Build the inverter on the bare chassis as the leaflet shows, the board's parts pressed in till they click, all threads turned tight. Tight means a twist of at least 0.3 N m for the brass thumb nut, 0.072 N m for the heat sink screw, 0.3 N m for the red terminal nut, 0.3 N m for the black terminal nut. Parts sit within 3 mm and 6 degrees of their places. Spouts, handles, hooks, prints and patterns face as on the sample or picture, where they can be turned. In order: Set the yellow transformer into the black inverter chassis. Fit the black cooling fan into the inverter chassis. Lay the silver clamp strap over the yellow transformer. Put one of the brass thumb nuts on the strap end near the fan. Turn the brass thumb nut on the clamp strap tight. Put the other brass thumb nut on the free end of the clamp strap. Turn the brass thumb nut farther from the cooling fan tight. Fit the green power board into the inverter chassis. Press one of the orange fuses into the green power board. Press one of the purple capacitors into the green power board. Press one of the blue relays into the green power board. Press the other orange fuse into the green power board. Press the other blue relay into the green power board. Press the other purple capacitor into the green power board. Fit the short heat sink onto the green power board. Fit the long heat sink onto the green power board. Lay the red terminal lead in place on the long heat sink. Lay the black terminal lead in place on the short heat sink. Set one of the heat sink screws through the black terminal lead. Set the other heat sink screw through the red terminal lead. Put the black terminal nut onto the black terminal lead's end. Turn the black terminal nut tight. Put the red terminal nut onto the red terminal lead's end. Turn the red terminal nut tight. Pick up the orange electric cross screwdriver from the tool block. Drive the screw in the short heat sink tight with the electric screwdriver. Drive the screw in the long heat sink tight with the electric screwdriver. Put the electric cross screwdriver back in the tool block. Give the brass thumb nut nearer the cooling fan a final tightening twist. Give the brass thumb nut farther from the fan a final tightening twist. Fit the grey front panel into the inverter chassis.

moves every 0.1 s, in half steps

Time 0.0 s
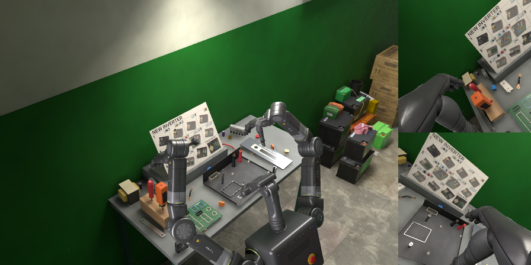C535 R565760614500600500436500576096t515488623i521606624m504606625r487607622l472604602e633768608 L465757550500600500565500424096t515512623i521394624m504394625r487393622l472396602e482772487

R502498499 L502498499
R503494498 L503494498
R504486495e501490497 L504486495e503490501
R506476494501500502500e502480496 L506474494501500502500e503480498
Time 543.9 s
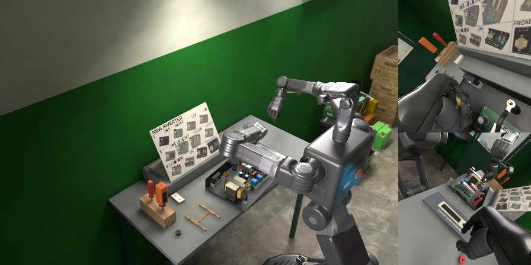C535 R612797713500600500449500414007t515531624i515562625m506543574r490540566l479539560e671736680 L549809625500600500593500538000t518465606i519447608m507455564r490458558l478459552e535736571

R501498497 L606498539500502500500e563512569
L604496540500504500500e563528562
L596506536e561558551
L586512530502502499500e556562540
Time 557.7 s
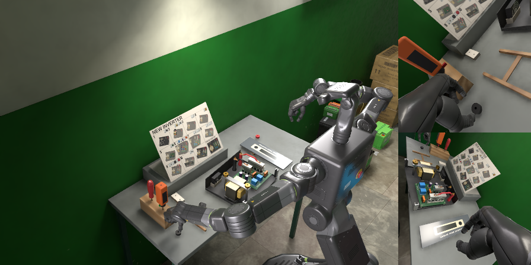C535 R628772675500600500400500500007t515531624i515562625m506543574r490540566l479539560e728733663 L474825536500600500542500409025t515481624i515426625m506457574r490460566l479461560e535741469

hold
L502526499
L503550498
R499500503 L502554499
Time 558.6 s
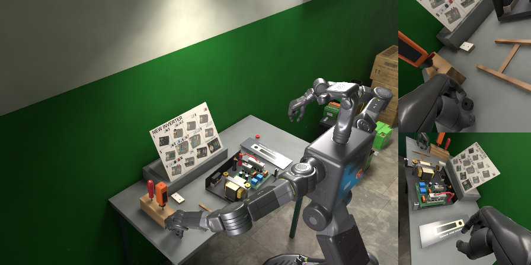C535 R628772675500600500400500500007t515531624i515562625m506543574r490540566l479539560e728733663 L474836535500600500542500409025t515481624i515426625m506457574r490460566l479461560e532744473

hold
Lt500497500i500502500
L501498502t500494500i500504500
Li500504500
Lt500495500i500504500
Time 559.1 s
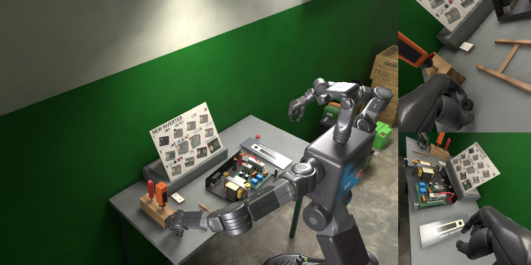C535 R628772675500600500400500500007t515531624i515562625m506543574r490540566l479539560e728733663 L474836535500600500542500409019t515476624i515429625m506457574r490460566l479461560e532744473

Lt500496500i500504500
Lt500496500i500504500
Lt500496500i500504500
Lt500496500i500504500
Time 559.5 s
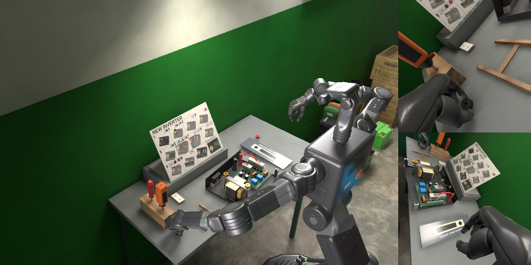C535 R628772675500600500400500500007t515531624i515562625m506543574r490540566l479539560e728733663 L474836535500600500542500409012t515472625i515433625m506457574r490460566l479461560e532744473

Lt500496500i500505500
Lt500497499i500503499
Lt501491497i501508497m500500497r500500497l500500498
Lt501486496i502513496l501500497
Lt501486496m500500497r500500497
Li502513496m500500497r500500497l501499497
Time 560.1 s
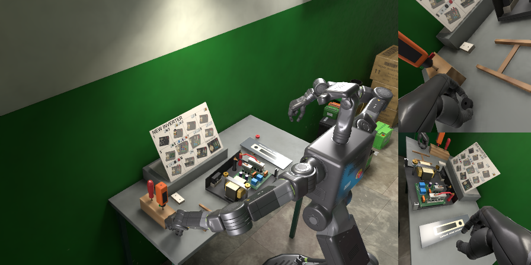C535 R628772675500600500400500500007t515531624i515562625m506543574r490540566l479539560e728733663 L474836535500600500542500409009t515470624i516435625m506457571r490460563l479461557e532744473

Lm500500497r500500497
Lm500500497r500500497l500500498
Lm500500497r500500497l500500498
L500494500
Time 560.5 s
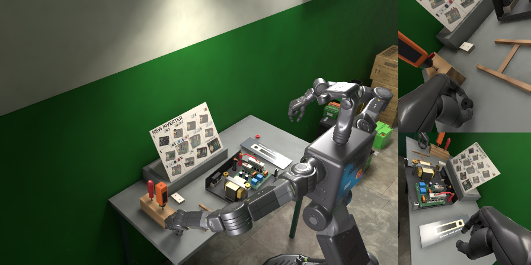C535 R628772675500600500400500500007t515531624i515562625m506543574r490540566l479539560e728733663 L474836535500600500542500409009t515470624i516435625m506456568r490460560l479460554e532744473

L500476500m500500497r500499497l500499498
L503456505
L518446529500502500500m500500497l500499498
L535446554
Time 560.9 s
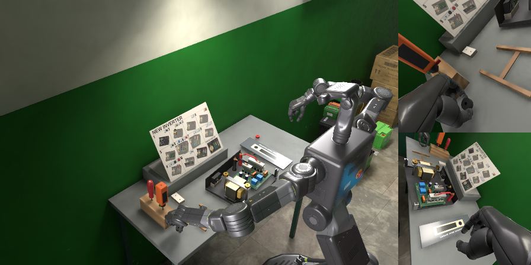C535 R628772675500600500400500500007t515531624i515562625m506543574r490540566l479539560e728733663 L476829537500600500542500409009t515470624i516435625m506456564r490459557l478459552e534742470

L546454575500504500500m500499498r500499499l500499499
Re499500498 L554464584e490488514
L557470589500504500500
L556470588500504500500m500499500r499498499
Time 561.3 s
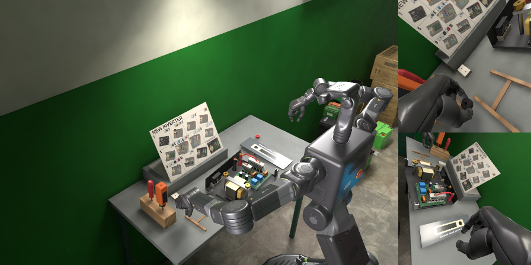C535 R629772675500600500400500500007t515531624i515562625m506543574r490540566l479539560e728733664 L487820555499600500539500408010t515470624i516435625m506455563r490458556l478458551e532740472

L558472586499504498500
L555470586502504499500
Re499500498 L556470588502504499500e471484547
L557470585e474480555
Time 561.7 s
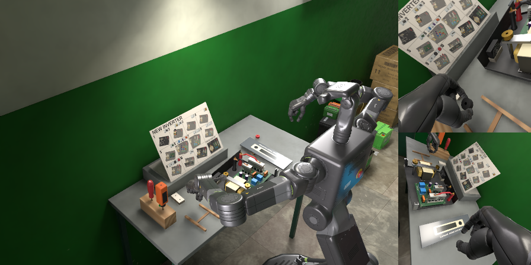C535 R629772675500600500400500500007t515531624i515562625m506543574r490540566l479539560e728733663 L499815573500600500536500407010t515470624i516435625m506455563r490457556l478458551e527738481

L556468588500504500500
L558472586
L558470586500504500500
L558470586500504500500
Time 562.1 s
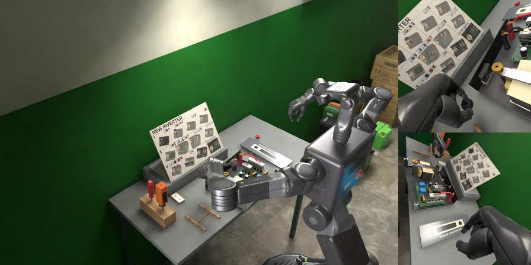C535 R628772675500600500400500500007t515531624i515562625m506543574r490540566l479539560e728734664 L511808592500600500534500406010t515470624i516435625m506455563r490457556l478458551e521735495

L555470586500504500500e480480580
L555470586502504499500e485478584
Re499496498 L555470586502504499500
L557472585500504500500
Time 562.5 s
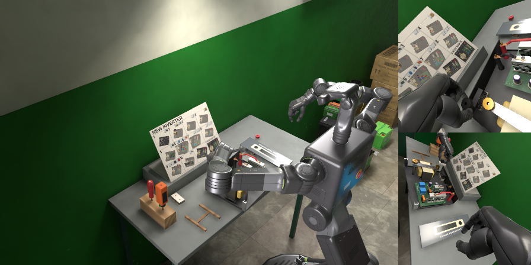C535 R629773675500600500400500500007t515531624i515562625m506543574r490540566l479539560e728734663 L523802611500600500531500405010t515470624i516435625m506455563r490457556l478458551e518731513

R499496498500500500500 L557468585500504500500
L556472583500504500500
L556470583500504500500
L556472583500504500500e518482591
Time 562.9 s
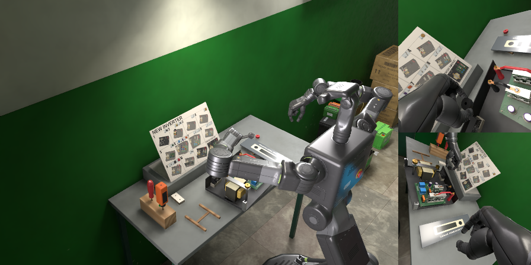C535 R628772675500600500400500500007t515531624i515562625m506543574r490540566l479539560e728733664 L536796630500600500528500404010t515470624i516435625m506455563r490457556l478458551e519728533

L556484583503504501500t502486496
L551504576503504501500
L536540553
L518570524e510536538
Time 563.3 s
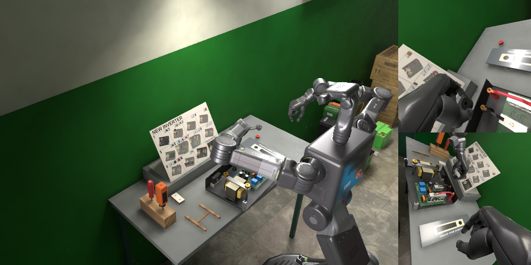C535 R629772676500600500400500500007t515531624i515562625m506543574r490540566l479539560e728733664 L546796645500600500526500403010t515470624i516435625m506455563r490457556l478458551e523729550

Re500498500 L503568505e506534520
L501548497e503528512
L500520496e502516506
Le500506500
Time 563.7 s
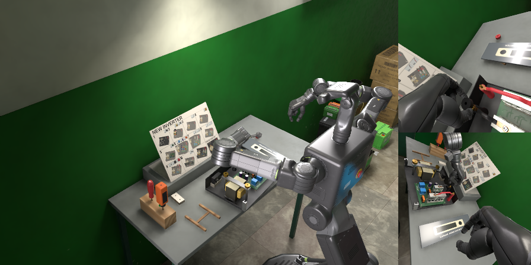C535 R628772675500600500400500500007t515531624i515562625m506543574r490540566l479539560e728733664 L547809647500600500526500403010t515470624i516435625m506455563r490457556l478458551e524735553

L499496498500500500500
hold
hold
hold
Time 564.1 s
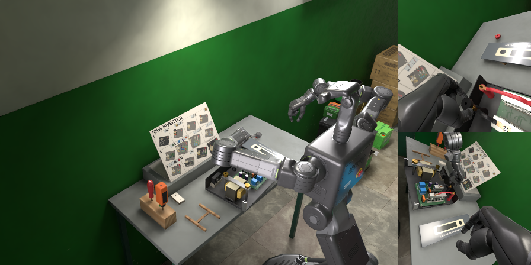C535 R628773676500600500400500500007t515531624i515562625m506543574r490540566l479539560e728732664 L547809647500600500526500403010t515470624i516435625m506455563r490457556l478458551e524735553

hold
L500496496
L500496493
hold
L500498496
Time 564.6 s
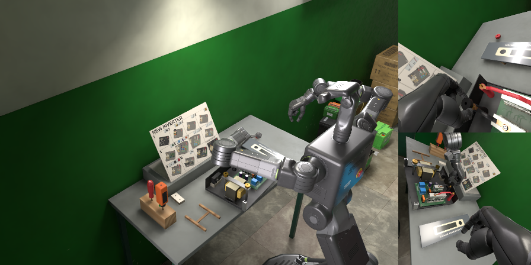C535 R628772676500600500400500500007t515531624i515562625m506543574r490540566l479539560e728732664 L547809646500600500526500403010t515470624i516435625m506455563r490457556l478458551e524735553

hold
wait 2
L500502496497500499500
L500506496496500500500
L501508497
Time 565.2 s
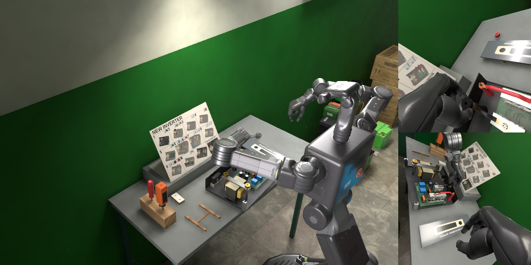C535 R628772676500600500400500500007t515531624i515562625m506543574r490540566l479539560e728732664 L547810646500600498526498403010t515470624i516435625m506455563r490457556l478458551e524735553

L501510497
L498510497
L498510497
L501508497
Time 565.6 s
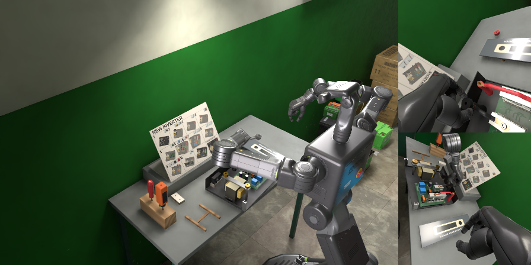C535 R628772676500600500400500500007t515531624i515562625m506543574r490540566l479539560e728732664 L547812646500600498526498403010t516470624i516435625m506455563r490457556l478458551e524736554

L501504497
hold
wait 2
L501500497502500499500
L501498497
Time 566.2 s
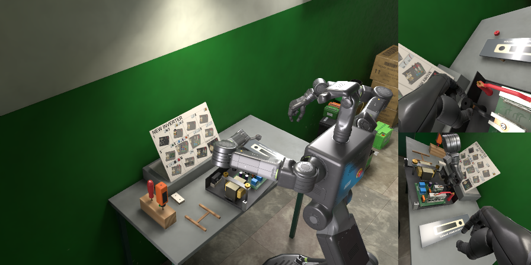C535 R629772676500600500400500500007t515531624i515562625m506543574r490540566l479539560e728732664 L547813646500600499526499403010t516470624i516435625m506455563r490457556l478458551e524737554

L499498498503500498500
hold
hold
L502498499500520500500
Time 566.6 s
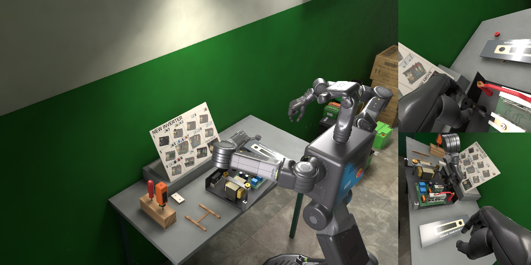C535 R628772675500600500400500500007t515531624i515562625m506543574r490540566l479539560e728732664 L547813646501600500524500403010t516470624i516435625m506455563r490457556l478458551e524737553

L502498499500540500500
L501500497500550500500t502485495i502514496e499478498
L501498497500554500500
L501498497500554500500
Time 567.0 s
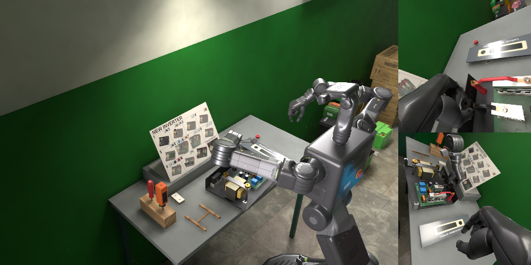C535 R628772676500600500400500500007t515531624i515562625m506543574r490540566l479539560e728733664 L547813646500600499487499401010t516470624i516435625m506455563r490457556l478458551e524734552

L500498500502558499500
L502498499502562499500e498578494
L502498499503566501500e506594498
L501498497503572501500e518588521
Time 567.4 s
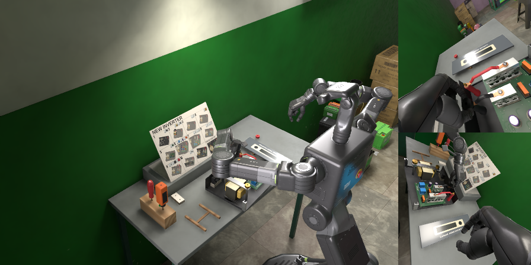C535 R628772675500600500400500500007t515531624i515562625m506543574r490540566l479539560e728733664 L547813646500600500445500417010t517470624i516436625m506455563r490457556l478458551e524748551

L501498497500586500500
L501498497500596500500t499484495
L501498497500600500500
L501498497500596500500
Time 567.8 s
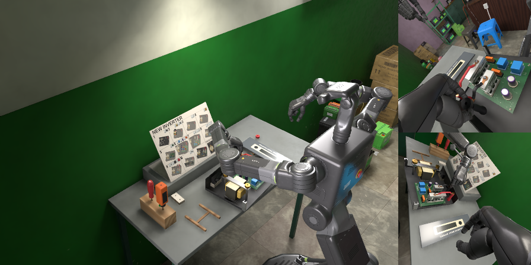C535 R628772676500600500400500500007t515531624i515562625m506543574r490540566l479539560e728733664 L547813646501600500407501463010t517470624i516435625m506455563r490457556l478458551e533756565

L501498497501576502500
L501498497501552502500
hold
L500498496499508503500
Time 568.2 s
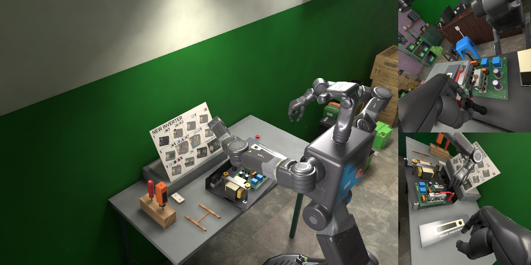C535 R628772676500600500400500500007t515531624i515562625m506543574r490540566l479539560e728733664 L547813646501600500400501502010t516470624i516436625m506455563r490457556l478458551e544755578

hold
L501498497
Lt500491498i501508498
L501496497500498500500t500498500i500501500
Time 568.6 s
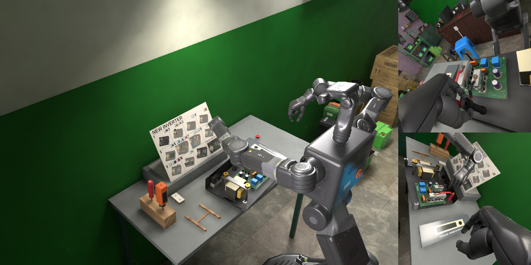C535 R628772676500600500400500500007t515531624i515562625m506543574r490540566l479539560e728733664 L547813646500600500400500503010t516470624i516435625m506455563r490457556l478458551e544754579

L500496496500494500500t500501500i500499500
L498496497500486500500t500501500i500498500
L498496497501468502500t500501500i500498500
L498498497501436502500t500502500i500498500e437506424
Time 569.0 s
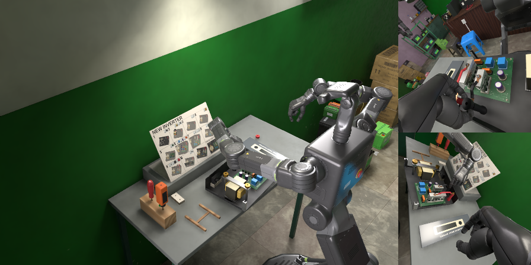C535 R629772676500600500400500500007t515531624i515562625m506543574r490540566l479539560e728733664 L547813646500600500400500491014t516472624i516433625m506455563r490457556l478458551e540755574

L497498495500410500500
L498498494500398500500
L501496497502400499500e450482415
L503498498502412499500
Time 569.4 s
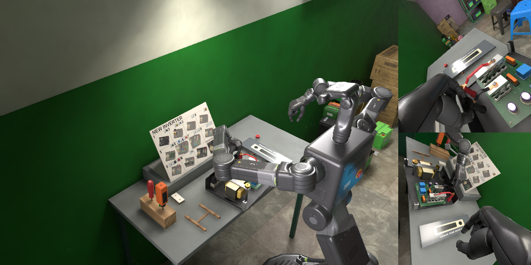C535 R628772675500600500400500500007t515531624i515562625m506543574r490540566l479539560e728733664 L546812646500600499436499423016t515474624i516431625m506455563r490457556l478458551e526754555

L502498499502424499500e476460463
L501500497502430499500t500501500m500501502r500501502l500501501
L500496496502432499500m500502506r500502504l501502503e489470483
L502498496500434500500t500502500i500499500m500502507r501503505l501502506e496500491
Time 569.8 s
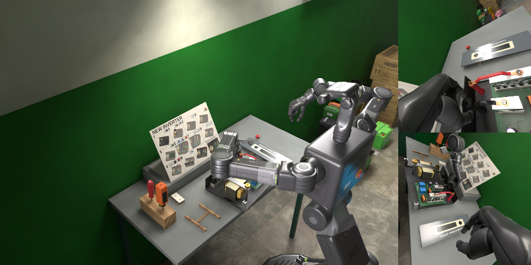C535 R629772676500600500400500500007t515531624i515562625m506543574r490540566l479539560e728733664 L547812646500600500481500402016t515475624i516431625m506456567r490458559l478460553e523747549

L501498497500434500500m500501507r500501506e502534492
L499498498500436500500m500500505
L497496499502442499500m500499503r500499503l500500502
L498496501503462501500m500500502r500500502l500500502
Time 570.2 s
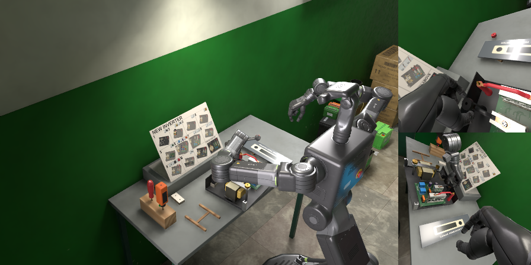C535 R628772675500600500400500500007t515531624i515562625m506543574r490540566l479539560e728733664 L547812646500600500521500402017t515476624i516430625m506457572r490459563l478460558e523752549

Lm500500502r500500502
hold
Lr500501501
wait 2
L501500497
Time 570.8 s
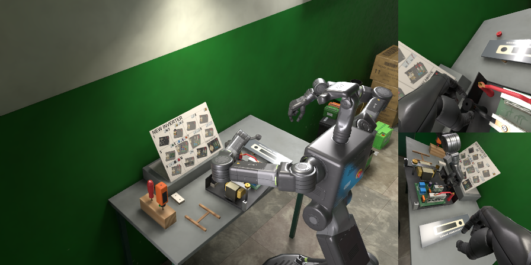C535 R628772675500600500400500500007t515531624i515562625m506543574r490540566l479539560e728733664 L546812646500600500528500404017t515476624i516430625m506457574r490460566l478460559e524753549

L502500496
hold
hold
Lt500499500
Lt500495500i500504500
